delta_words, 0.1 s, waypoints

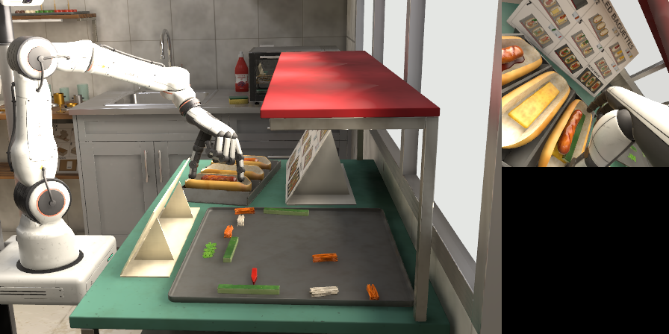R -110 475 1635, -7 97 -25, 96 0 -27, 86, tips 21 -7 177, 21 140 178, 9 62 104, -14 59 90, -31 56 82. Base. Camera 540, -1 27 96, 100 2 0

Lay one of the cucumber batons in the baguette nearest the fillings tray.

R left 2 up 4 cw 1 open 1t500501500i500500500m500500500r500499503l500500502 B500500500
